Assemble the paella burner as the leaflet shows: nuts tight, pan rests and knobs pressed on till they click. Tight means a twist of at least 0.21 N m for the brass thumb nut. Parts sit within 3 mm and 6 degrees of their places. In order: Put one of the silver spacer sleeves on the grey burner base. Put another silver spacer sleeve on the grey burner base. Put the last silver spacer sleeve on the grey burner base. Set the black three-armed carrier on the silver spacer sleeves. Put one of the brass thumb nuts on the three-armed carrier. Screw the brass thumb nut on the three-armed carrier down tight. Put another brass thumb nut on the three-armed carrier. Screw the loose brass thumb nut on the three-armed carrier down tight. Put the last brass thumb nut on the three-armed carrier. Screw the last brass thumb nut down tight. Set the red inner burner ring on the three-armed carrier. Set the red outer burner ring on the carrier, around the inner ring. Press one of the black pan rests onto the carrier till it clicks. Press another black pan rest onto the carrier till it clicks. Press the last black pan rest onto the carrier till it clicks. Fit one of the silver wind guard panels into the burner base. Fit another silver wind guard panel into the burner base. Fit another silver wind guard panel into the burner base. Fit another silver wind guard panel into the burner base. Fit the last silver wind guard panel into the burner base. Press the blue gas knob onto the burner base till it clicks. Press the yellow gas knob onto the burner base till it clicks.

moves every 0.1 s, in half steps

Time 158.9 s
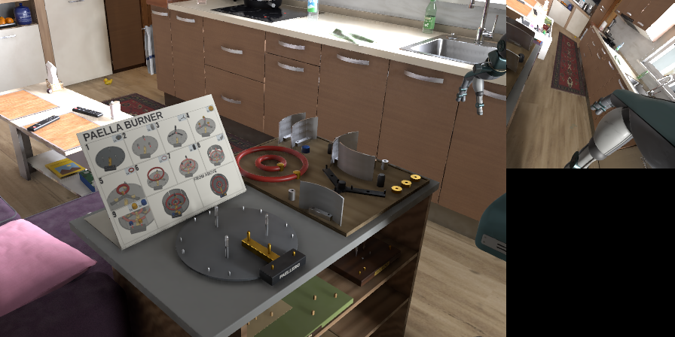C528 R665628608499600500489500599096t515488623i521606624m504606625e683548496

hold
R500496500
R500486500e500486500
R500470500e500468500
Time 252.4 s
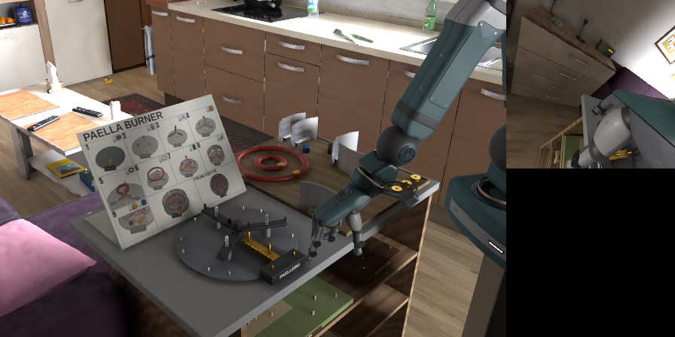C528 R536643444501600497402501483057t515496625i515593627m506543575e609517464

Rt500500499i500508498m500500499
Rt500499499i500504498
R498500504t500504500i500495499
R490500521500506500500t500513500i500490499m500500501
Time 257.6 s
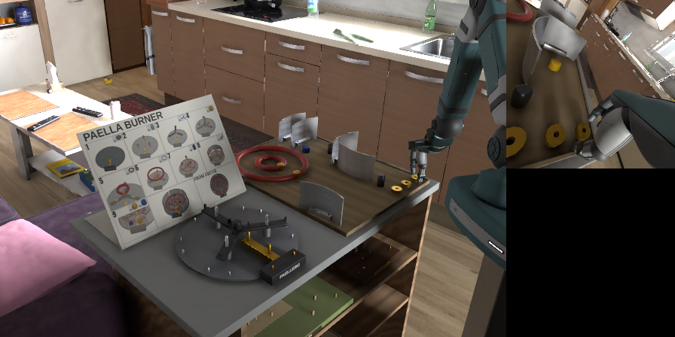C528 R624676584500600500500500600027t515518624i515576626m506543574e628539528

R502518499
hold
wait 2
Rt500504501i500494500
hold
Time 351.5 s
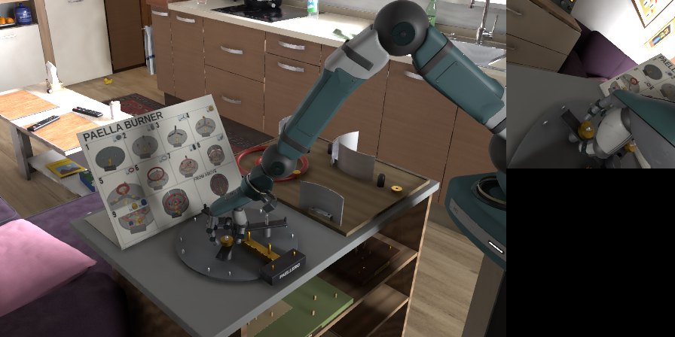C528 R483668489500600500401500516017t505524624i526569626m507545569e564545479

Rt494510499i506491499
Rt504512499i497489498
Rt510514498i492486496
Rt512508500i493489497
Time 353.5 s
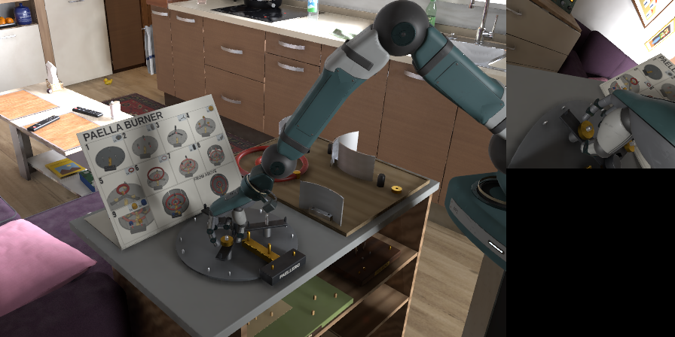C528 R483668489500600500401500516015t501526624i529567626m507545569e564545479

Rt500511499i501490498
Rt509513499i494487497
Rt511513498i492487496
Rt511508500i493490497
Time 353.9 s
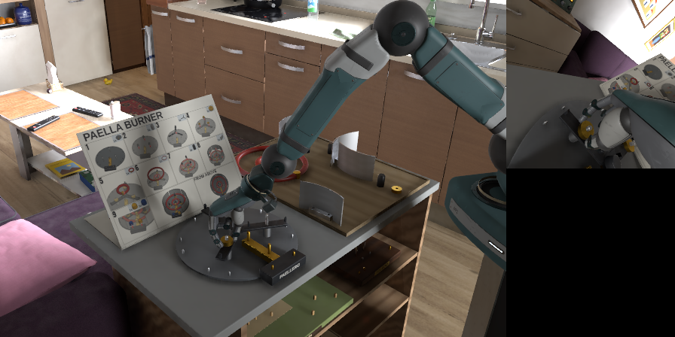C528 R483668489500600500401500516003t500534624i531559625m507545569e564545479

Rt512508499
Rt512508498i493490496
Rt513509497i492490495
Rt514510496i492490495
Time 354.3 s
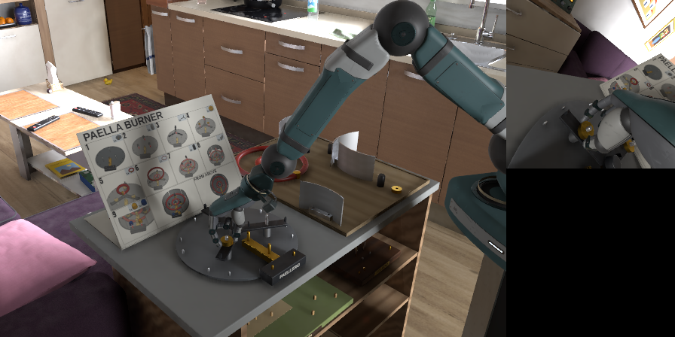C528 R483668489500600500401500516007t503531624i527562626m507545569e564545479

Rt514512496i493489495
Rt513513496i494488496
Rt511515496
Rt509515495
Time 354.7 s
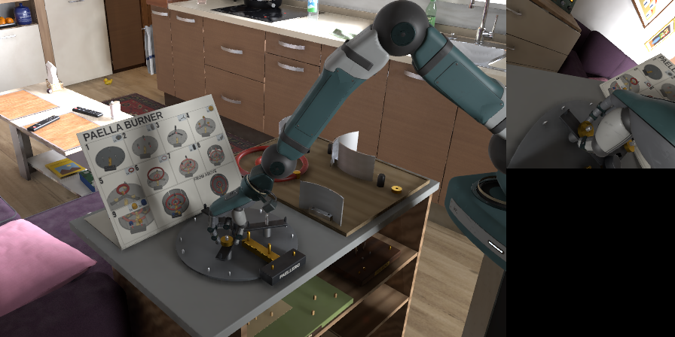C528 R483668489500600500401500516013t513527624i516566625m507545569e564545479

Rt503498500i498501500
Rt502495500i499504500
Rt500496500i499504500
Rt494498500i505502500
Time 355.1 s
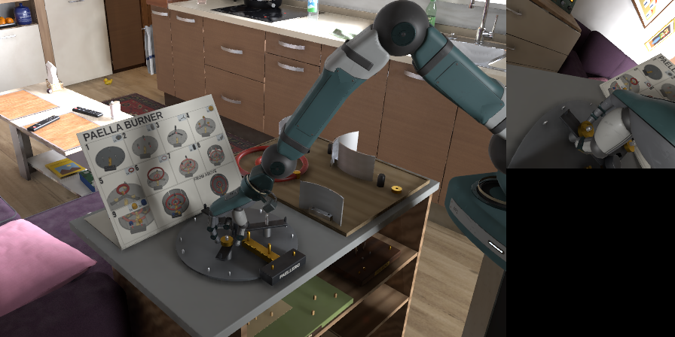C528 R483668489500600500401500516019t516523624i515570625m507545569e564545479

Rt486502500i512498500
Rt483506500i517494500
Rt487509499i513492499
Rt496510499i504491499
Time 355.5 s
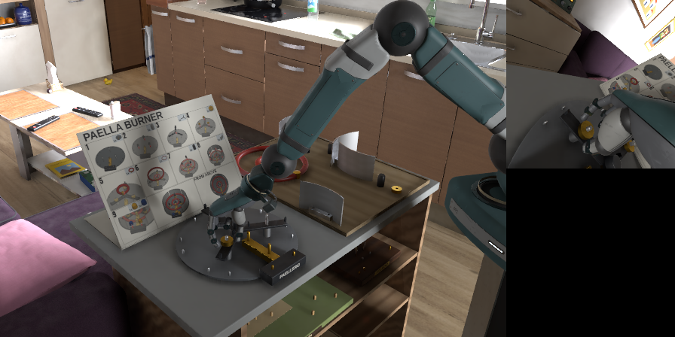C528 R483668489500600500401500516014t501526624i530566626m507545569e564545479

Rt506512499i496488498
Rt510514499i492486497
Rt512508500i493490497
hold
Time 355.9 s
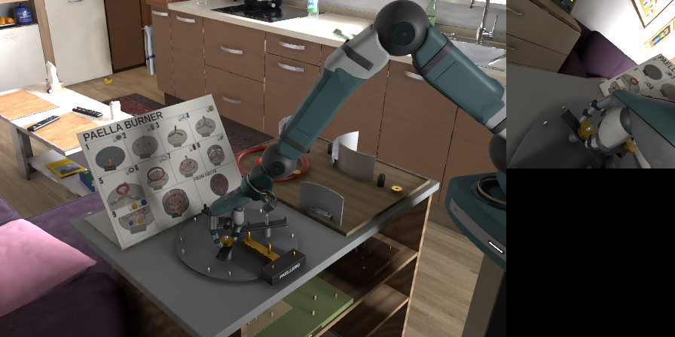C528 R483668489500600500401500516003t501534624i530560626m507545569e564545479

Rt512508499i493490496
Rt512509497i493490495
Rt513510496i492490495
Rt514511496i493489495
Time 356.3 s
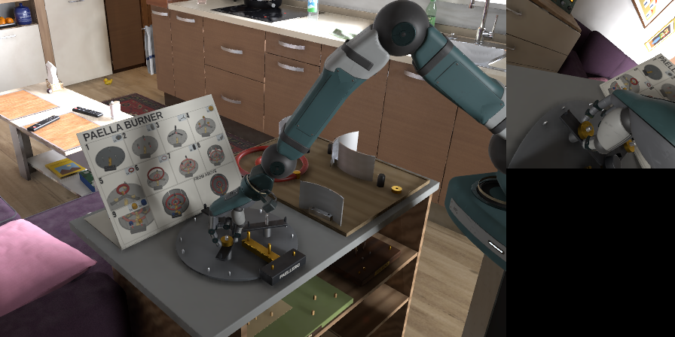C528 R483668489500600500401500516009t505530624i524563625m507545569e564545479

Rt513512496i493488496
Rt512514496i495487496
hold
Rt504500500i498501500
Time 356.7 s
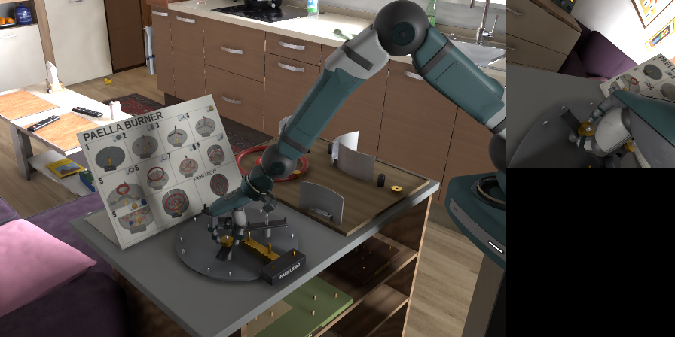C528 R483668489500600500401500516013t515527624i515566625m507545569e564545479

Rt502497499i499504500
Rt501496500i499505500
Rt497497500i503503500
Rt489500500i510500500
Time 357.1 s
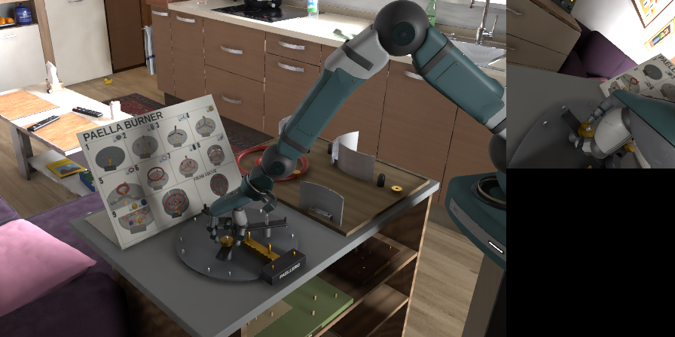C528 R483668489500600500401500516019t516523624i515571626m507545569e564545479

Rt483505500i515495500
Rt484508500i515492500
Rt492509499i508491499
Rt502511499i499489498
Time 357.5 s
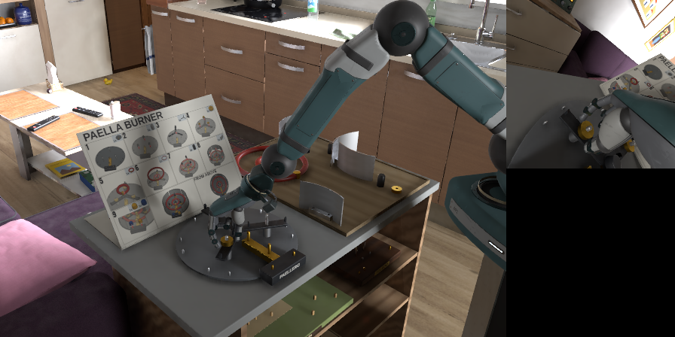C528 R483668489500600500401500516009t498530624i532563626m507545569e564545479

Rt509513499i493486497
Rt510513498i492487496
Rt511507500i493490497
Rt512507499
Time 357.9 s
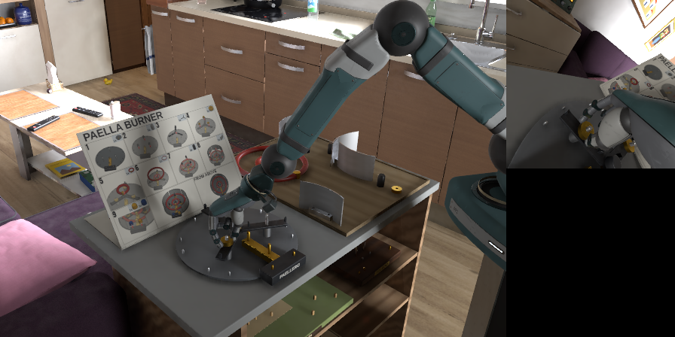C528 R483668489500600500401500516002t501535624i529560625m507545569e564545479

Rt512506499i493491496
Rt513508497i493490495
Rt513509496i492490495
Rt513511496i493488495
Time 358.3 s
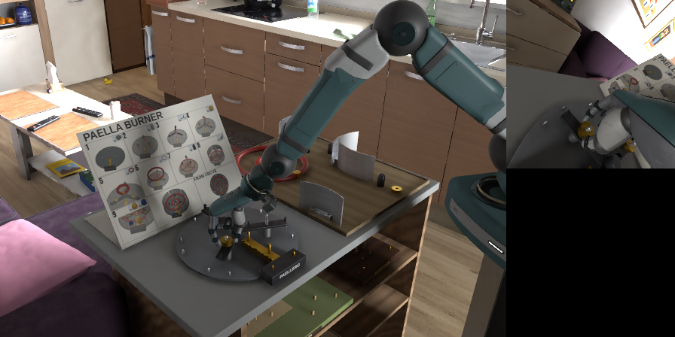C528 R483668489500600500401500516010t507530624i523564626m507545569e564545479

Rt512512496i494487496
Rt510514496
Ri499486496
Rt502498500i499502500
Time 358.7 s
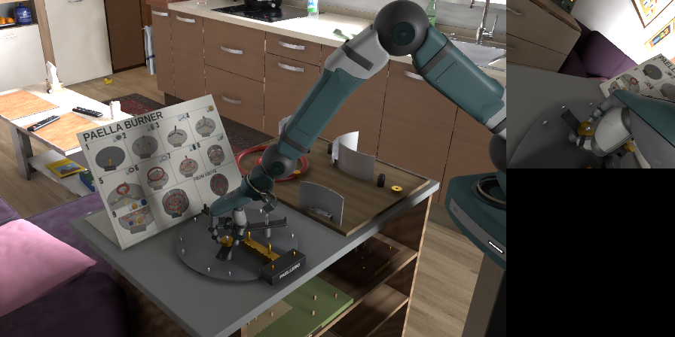C528 R483668489500600500401500516013t516527624i515566626m507545569e564545479

Rt501495500i499505500
Rt499495500i501504500
R500500500t492498500i507502500
Rt485503500i513497500
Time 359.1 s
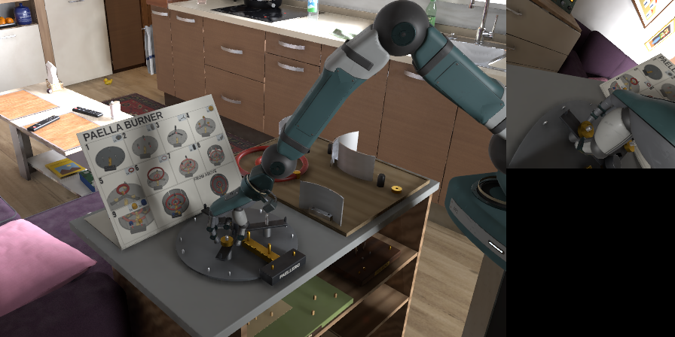C528 R483668489500600500401500516020t516523624i515570626m507545569e564545479

Rt483507499i516493499
Rt488509499i511491499
Rt498510500i503490499
Rt507513500i495488498
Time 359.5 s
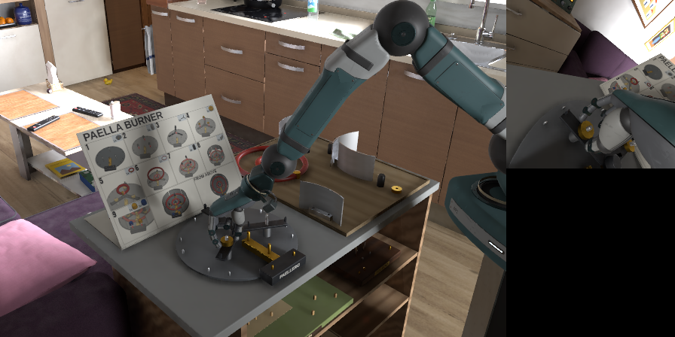C528 R483668489500600500401500516009t498530624i532563625m507545569e564545479

Rt511514498i492486496
Rt512508499i493490497
hold
Rt512508498i493490496
